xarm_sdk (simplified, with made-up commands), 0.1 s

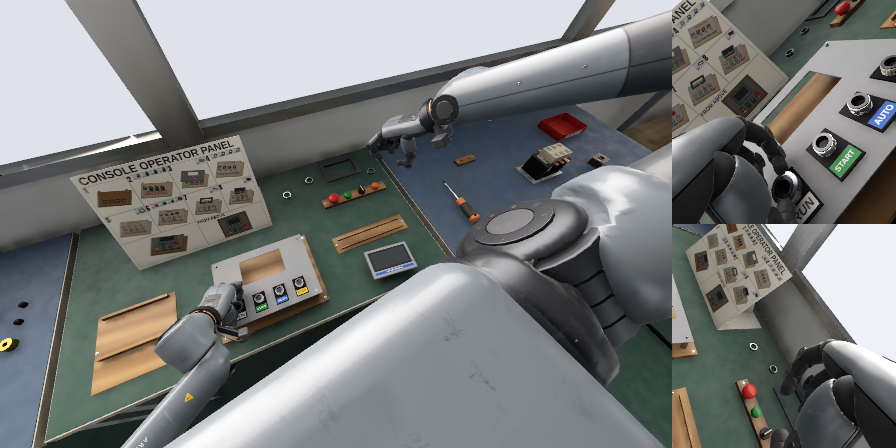R 421 -393 291, 1 -1 -100, 91 42 0, 19, tips 17 22 108, 26 70 109, 6 44 75, -13 40 66. L 387 96 55, 1 0 -100, -91 41 -1, 12, tips 17 -26 107, 26 -66 109, 6 -44 71, -13 -40 63. Base. Head -33 57. Camera 107 -35 715, 46 -29 -84, -54 -84 0
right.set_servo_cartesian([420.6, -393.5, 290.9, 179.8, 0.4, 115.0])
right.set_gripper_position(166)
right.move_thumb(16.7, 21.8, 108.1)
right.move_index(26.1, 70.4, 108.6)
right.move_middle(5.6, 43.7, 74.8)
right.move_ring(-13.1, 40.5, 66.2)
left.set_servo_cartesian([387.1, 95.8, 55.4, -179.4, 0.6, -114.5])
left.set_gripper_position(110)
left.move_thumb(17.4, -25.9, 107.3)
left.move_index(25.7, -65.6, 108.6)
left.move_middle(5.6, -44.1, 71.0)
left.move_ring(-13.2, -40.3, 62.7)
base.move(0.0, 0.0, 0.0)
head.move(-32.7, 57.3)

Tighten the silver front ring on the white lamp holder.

right.set_servo_cartesian([421.6, -395.4, 289.7, 179.9, 0.3, 115.0])
right.set_gripper_position(164)
right.move_thumb(16.7, 21.9, 108.1)
right.move_middle(5.6, 43.6, 74.0)
right.move_ring(-13.3, 40.7, 65.9)
left.set_servo_cartesian([389.0, 93.3, 54.3, -179.9, 0.0, -142.5])
left.set_gripper_position(0)
left.move_thumb(20.1, -44.4, 100.2)
left.move_index(24.7, -47.4, 99.5)
left.move_middle(5.6, -44.1, 68.0)
left.move_ring(-13.2, -40.3, 59.7)
base.move(0.0, 0.1, 0.0)
head.move(-32.6, 57.3)
